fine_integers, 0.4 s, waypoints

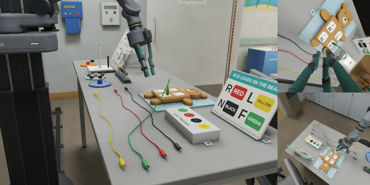R 270 582 981, 34 18 -93, 8 97 22, 24. Base. Camera 1302 194 1232, -91 30 -30, 31 95 0
27033,58188,98073,1716,27897,2857,2437,0,0,0

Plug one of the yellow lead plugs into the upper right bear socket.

23578,51039,98671,4096,31935,1080,2438,-7,0,1
